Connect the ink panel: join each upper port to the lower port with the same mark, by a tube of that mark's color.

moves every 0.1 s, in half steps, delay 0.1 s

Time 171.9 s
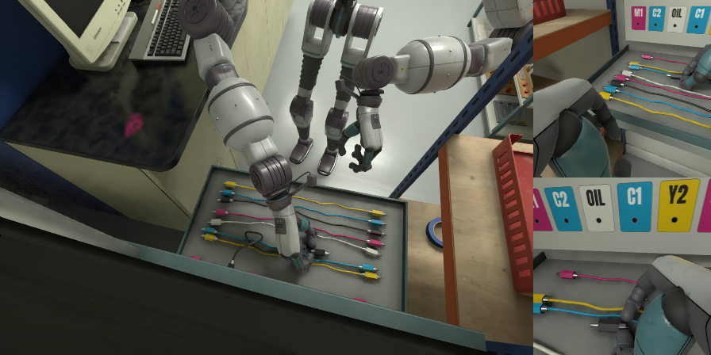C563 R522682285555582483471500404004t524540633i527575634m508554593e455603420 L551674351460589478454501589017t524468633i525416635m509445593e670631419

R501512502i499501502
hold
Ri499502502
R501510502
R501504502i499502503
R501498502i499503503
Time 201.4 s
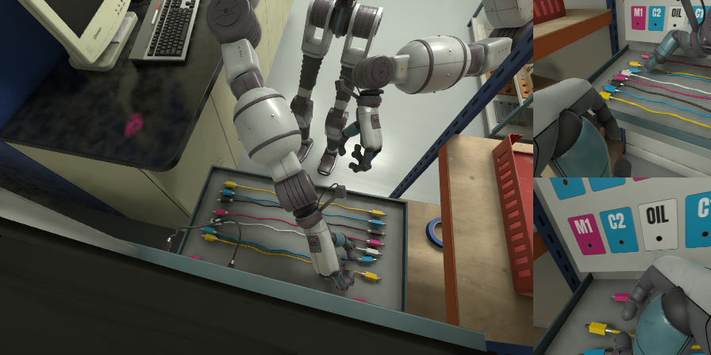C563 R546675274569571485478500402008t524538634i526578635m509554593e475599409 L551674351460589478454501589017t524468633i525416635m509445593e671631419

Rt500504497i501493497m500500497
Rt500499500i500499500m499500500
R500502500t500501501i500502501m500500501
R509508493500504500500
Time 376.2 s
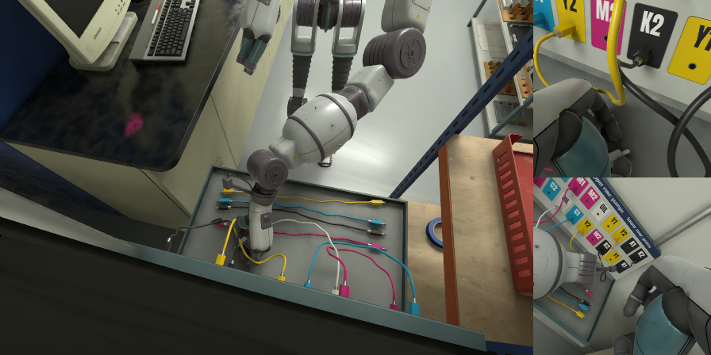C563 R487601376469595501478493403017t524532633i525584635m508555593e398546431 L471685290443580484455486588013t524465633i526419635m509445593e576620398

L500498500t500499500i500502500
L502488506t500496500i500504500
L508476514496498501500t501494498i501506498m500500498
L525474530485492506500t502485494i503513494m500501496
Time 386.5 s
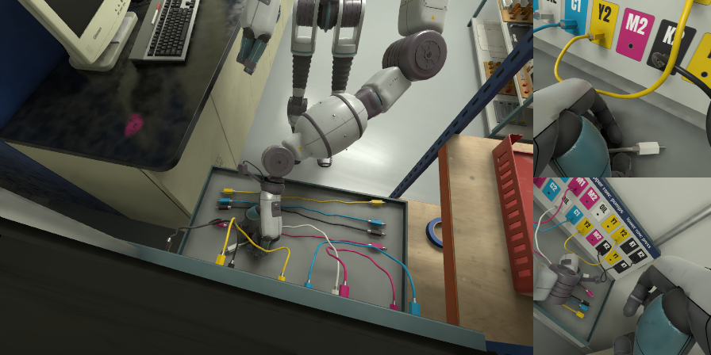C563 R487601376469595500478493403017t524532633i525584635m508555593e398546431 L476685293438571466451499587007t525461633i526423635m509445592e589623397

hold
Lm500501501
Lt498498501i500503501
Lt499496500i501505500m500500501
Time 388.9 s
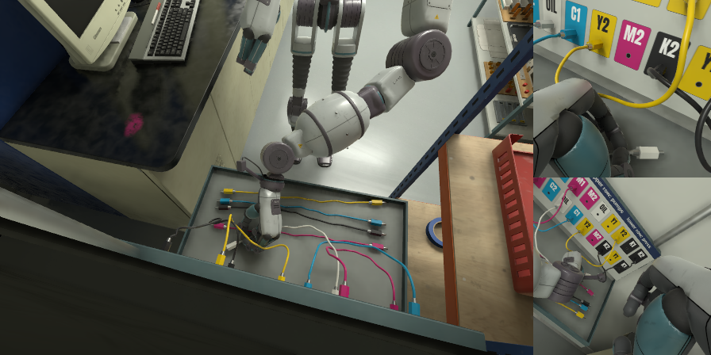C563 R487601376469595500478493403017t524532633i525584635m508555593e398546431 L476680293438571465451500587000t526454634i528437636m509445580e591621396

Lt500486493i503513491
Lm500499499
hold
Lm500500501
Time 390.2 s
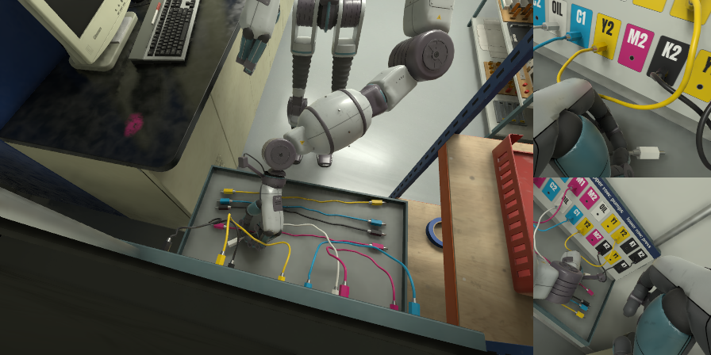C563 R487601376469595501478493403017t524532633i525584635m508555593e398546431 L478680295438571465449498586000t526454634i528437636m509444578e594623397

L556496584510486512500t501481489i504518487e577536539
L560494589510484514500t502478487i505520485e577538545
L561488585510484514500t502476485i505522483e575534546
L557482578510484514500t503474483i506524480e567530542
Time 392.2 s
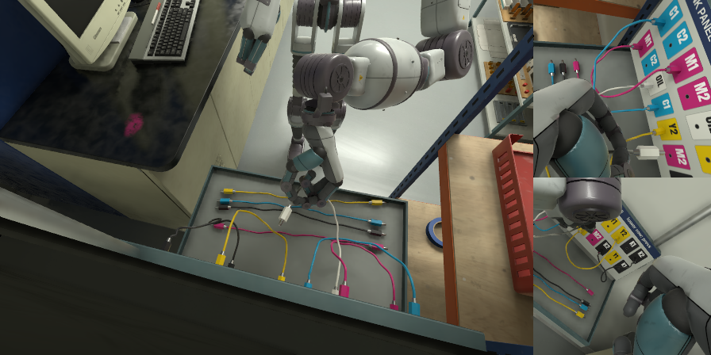C563 R487601376468595500478493403017t524532633i525584635m508555593e398546431 L508631299434553446427439529000t526454634i528437636m509444578e608625399

L489512428507484511500e453478480
L489512445504490507500e462480483
L492508463501494504500
L496502476501496502500
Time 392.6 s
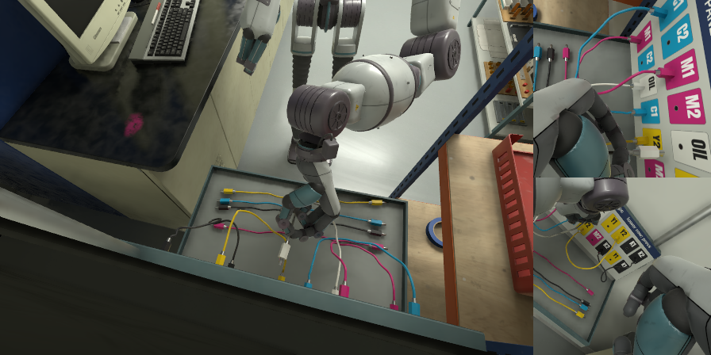C563 R487601376468595501478493403017t524532633i525584635m508555593e398546431 L506634283436551442430431517000t526454634i528437636m509444578e598621395

L497502490t503474484i506523481
Lt502478486i505520484m500499499
L500500500t501482489i504517487m500499497
Lt500486492i503514490m500499498
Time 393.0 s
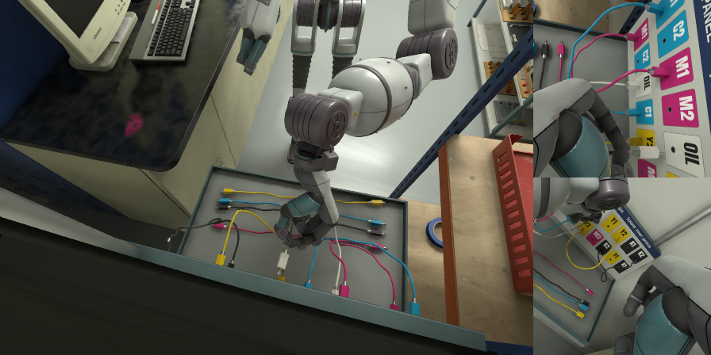C563 R487601376469595501478493403017t524532633i525584635m508555593e398546431 L505635280437551441430430516000t526454634i528437636m509444578e595620394

Li503513491
Lm500501501
Lm500501502
L500498500
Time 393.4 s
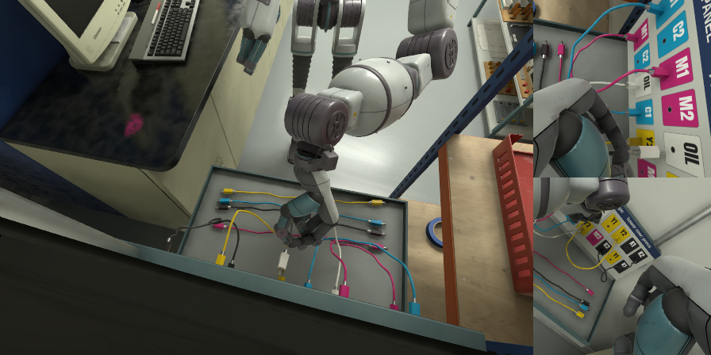C563 R487601376469595501478493403017t524532633i525584635m508555593e398546431 L505635280437550441430430516000t526454634i528437636m509443576e595620394

hold
hold
hold
L497498497504496499500
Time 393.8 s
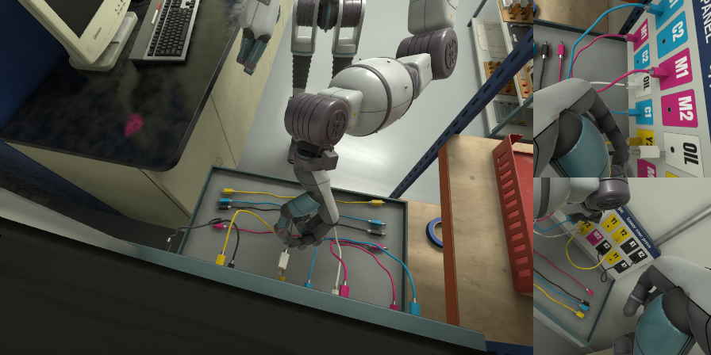C563 R487601376469595501478493403017t524532633i525584635m508555593e398546431 L505634280437550441430430516000t526454634i528437636m509444578e595620394

L494496493510492497500
L492494492513490496500t500485492i503515490
L495498495513492496500t500486493i503513491
L495498497510494497500
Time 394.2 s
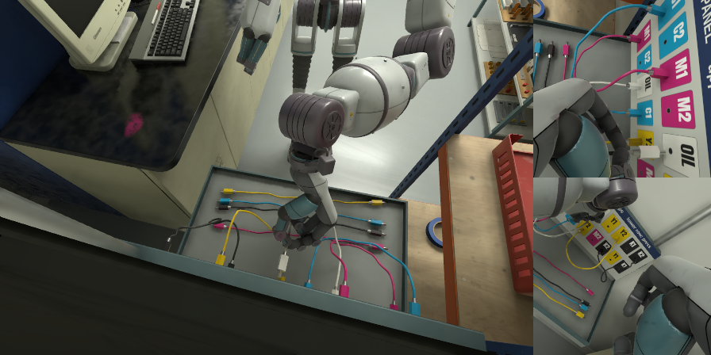C563 R487601376468595500478493403017t524532633i525584635m508555593e398546431 L504634279440554441428431509000t526454634i528437636m509444578e591617392

Lt500486492
L500500500500500500500
hold
hold
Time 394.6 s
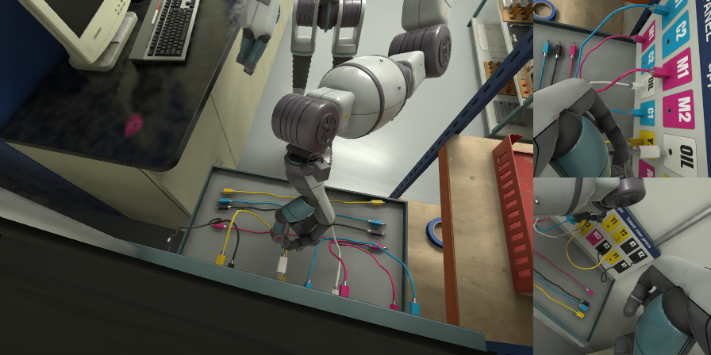C563 R487601376469595501478493403017t524532633i525584635m508555593e398546431 L504634279442557442428431504000t526454634i528437636m509444578e588615391

L499496496
L499496490
L499498490
L498502492
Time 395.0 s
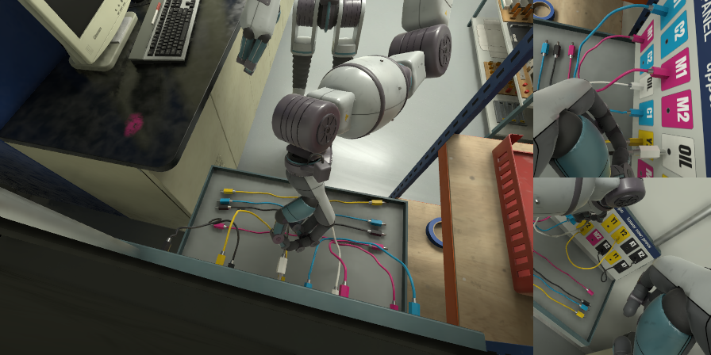C563 R487601376469595501478493403017t524532633i525584635m508555593e398546431 L504633278442557442428431505000t526454634i528437636m509444578e588614390

L496502495
L496504495
L498506494
L498506494
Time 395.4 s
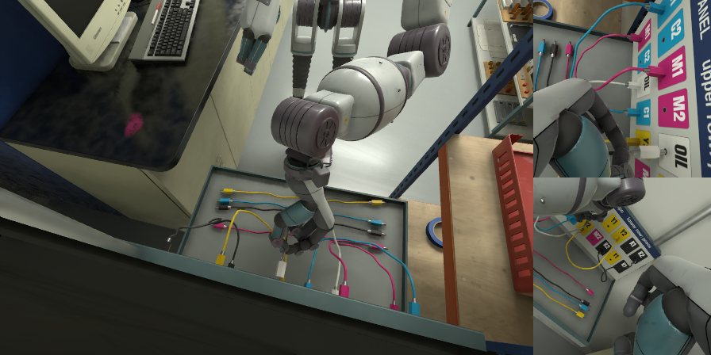C563 R487601376469595501478493403017t524532633i525584635m508555593e398546431 L503634276442557442428431505000t526454634i528437636m509444578e587614390

L498502494
L498500494
hold
hold
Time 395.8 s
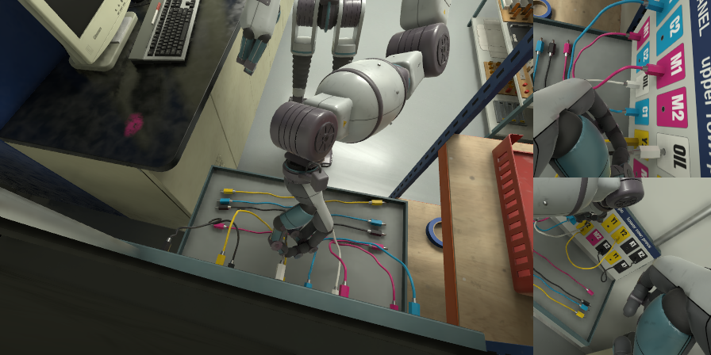C563 R487601376469595501478493403017t524532633i525584635m508555593e398546431 L503635275442557442428431505000t526454634i528437636m509444578e586613390

hold
L499500498
L498500492
L496500487
L496500487
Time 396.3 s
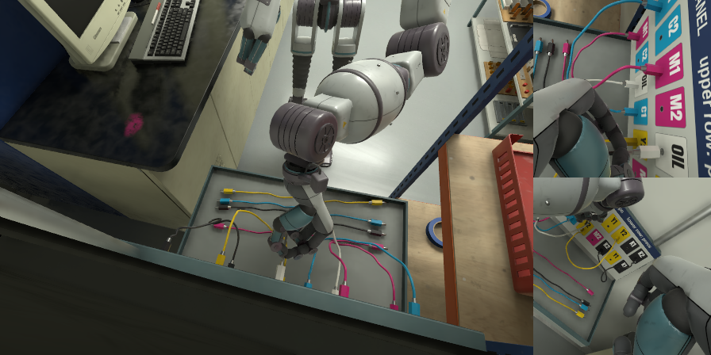C563 R487601376469595501478493403017t524532633i525584635m508555593e398546431 L503635274442557442428431505000t526454634i528437636m509444578e586613389

L496500487
L496500487t500485492i503515490m500500501
L495500483t501482490i504517488
L495502481t501480488i504519486
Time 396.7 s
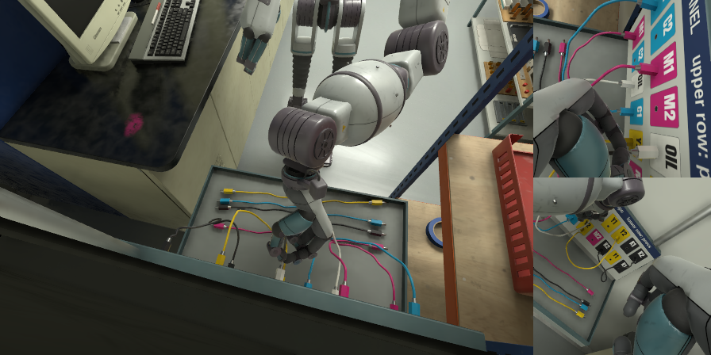C563 R487601377469595500478493403017t524532633i525584635m508555593e398546431 L502635272442557442428431504000t526454634i528437636m509444578e584611389

L494502479t502477486i505521484
L494502477t502475485i505523482
L494502477t503473483i506525480
L495502474
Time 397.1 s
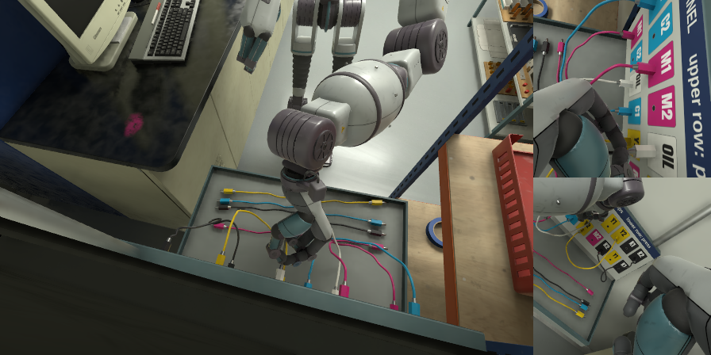C563 R487600377468595500478493403017t524532633i525584635m508555593e398546431 L502635271442557442428431505000t526453634i528437635m509444579e583610388

hold
hold
L496502476
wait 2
L496502478
L498502484
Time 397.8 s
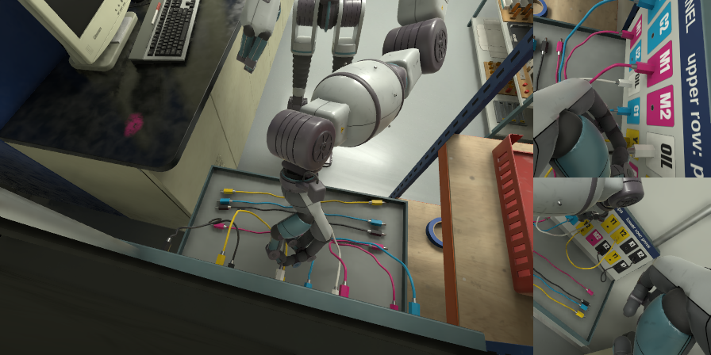C563 R487600377468595500478493403017t524532633i525584635m508555593e398546431 L502635271442557442428431505000t526453633i528437635m509444579e583610388

L499502490
L500502494
L499502496
L500502500
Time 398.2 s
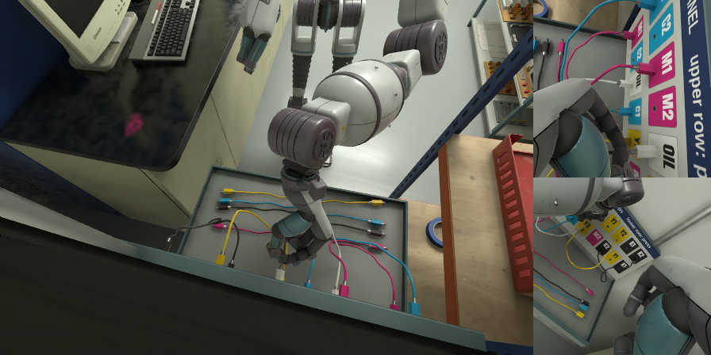C563 R487601377469595500478493403017t524532633i525584635m508555593e398546431 L502635272442557442428431505000t526453634i528437635m509444579e584611389

L501502504
L501502504
L499502504
Lt503475484i506524481
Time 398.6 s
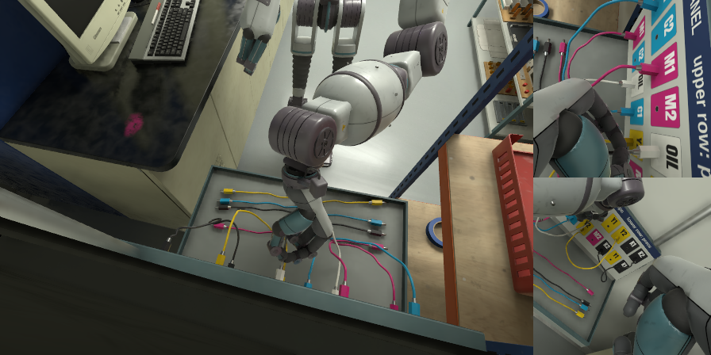C563 R487601376469595501478493403017t524532633i525584635m508555593e398546431 L502635273442557442428431505000t526453634i528437636m509444579e584612389

Lt502478486i505521484m500499498
Lt501481489i504518487
Lt502479487i505520485m500500499
Lt501482489i504517487m500501502
L500500500t500494494i501502494m500501506
Lt498508499i498485499m500502512
L498500499t498514502i497480500m500501508
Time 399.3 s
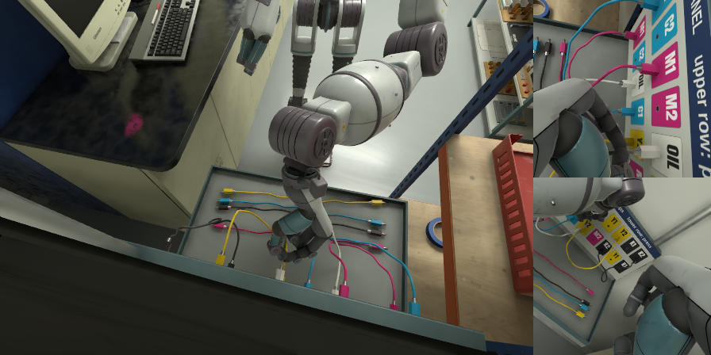C563 R487601376469595501478493403017t524532633i525584635m508555593e398546431 L502635273442557442428431505000t526454633i528436635m509444580e584612389

Lt498516503i497481502
Lt500509501i499491501m500500505
Lt500502499i500498500m500500505
hold
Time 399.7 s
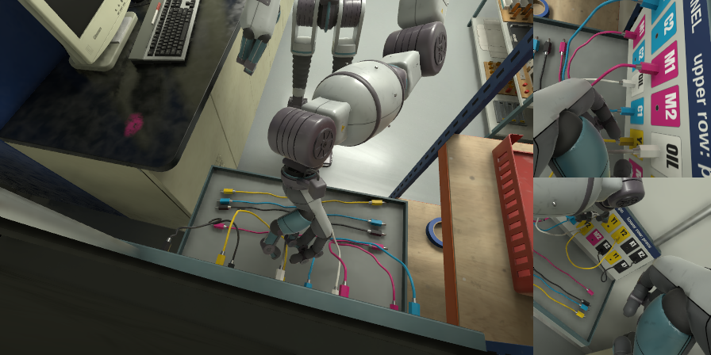C563 R487601376469595501478493403017t524532633i525584635m508555593e398546431 L502635273442557442428431505018t524469635i525415635m509446589e584612389

Lt500499499
hold
L502498501
L503494503
L507488509
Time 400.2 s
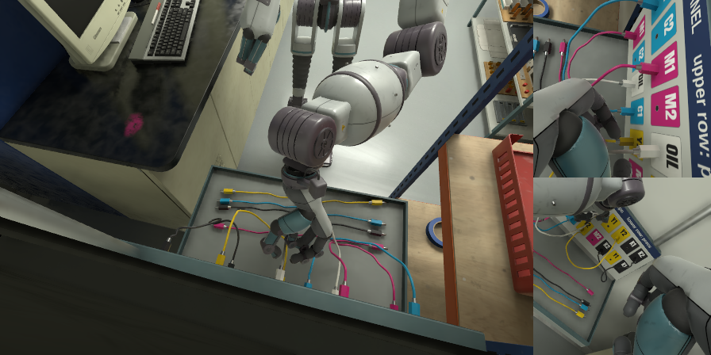C563 R487601376469595501478493403017t524532633i525584635m508555593e398546431 L502635273442557442428431505017t524468633i526415635m509446593e584612389

L513482515
L518476528500502500500
L520468544498504499500
L520470565493512496500e555534520
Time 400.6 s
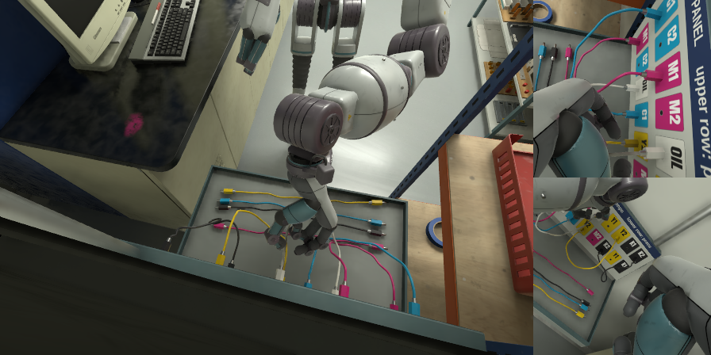C563 R487601376469595501478493403017t524532633i525584635m508555593e398546431 L505631277441557443428431505017t524468633i526416635m509446593e587614390

L518478586486520494500e573544530
L515488600483526492500e581550538
L509494607481530493500e583548544
L506498610479534491500e585542545
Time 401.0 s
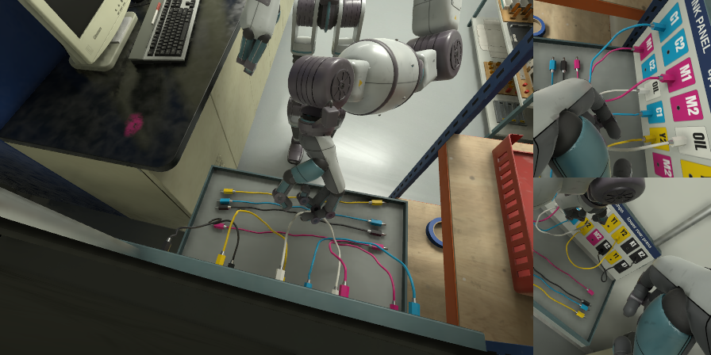C563 R487601376469595501478493403017t524532633i525584635m508555593e398546431 L508626296436554445426436522017t524468633i526416635m509446593e600622396

L504500613479534491500e585534545
L504500611479534491500e582526542
L504500611481534491500e580520540
L499510600481534491500e573518538
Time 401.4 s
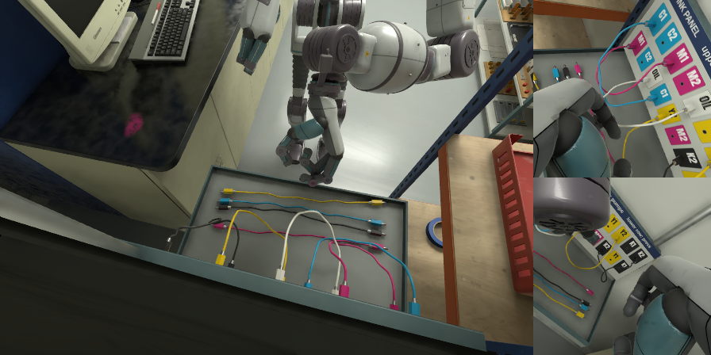C563 R487601376469595501478493403017t524532633i525584635m508555593e398546431 L509625319428551453431447548017t524468633i526416635m509446593e617630405

L490522586479534491500e564514536
L476548565479534491500e553512533
L464566543479534491500e539510527
L456580529481534491500e525508522
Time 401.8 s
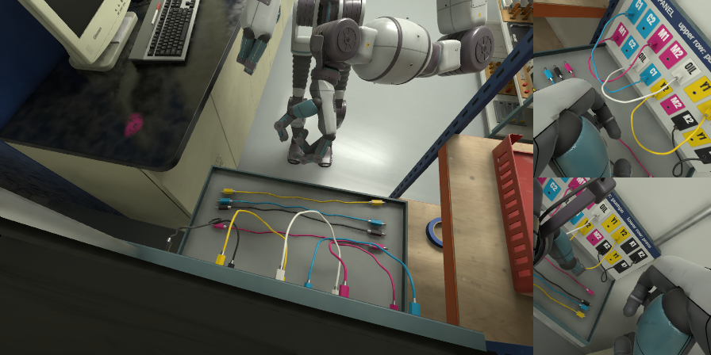C563 R487601376469595500478493403017t524532633i525584635m508555593e398546431 L505632336422551463441460570017t524468633i526416635m509446593e630633412

L451586524479534491500e518508520
L452586522479532491500e511506516
L453588523479532491500e506508513
L450586522479534493500e500508508
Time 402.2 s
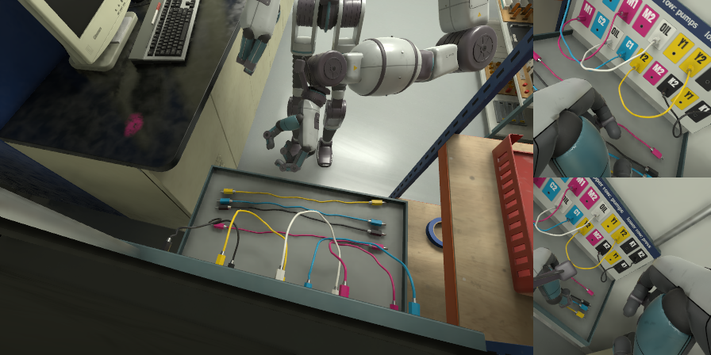C563 R487601376469595501478493403017t524532633i525584635m508555593e398546431 L495649341418552475457476587017t524468633i526416635m509446593e634634416

L450586522479534493500e495506505
L451586518479532491500e488506501
L452582515479530491500e479504498
L456572500483526492500e473502491
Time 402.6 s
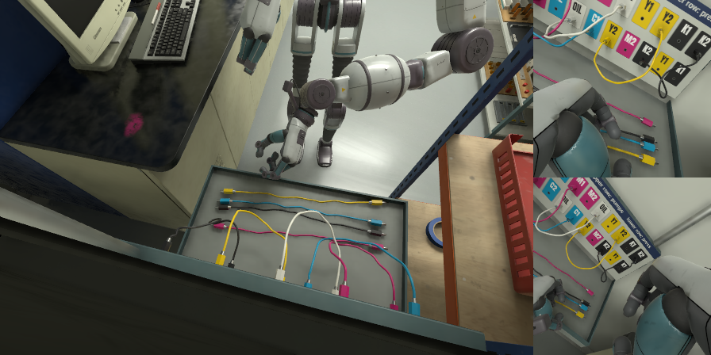C563 R487601376468595500478493403017t524532633i525584635m508555593e398546431 L485667346417554486478492597017t524468633i526416635m509446593e632636417

L460552476488518495500e466496480
L465534449493510498500e460488469
L472520427e456482462
L474508414498502501500e453476457
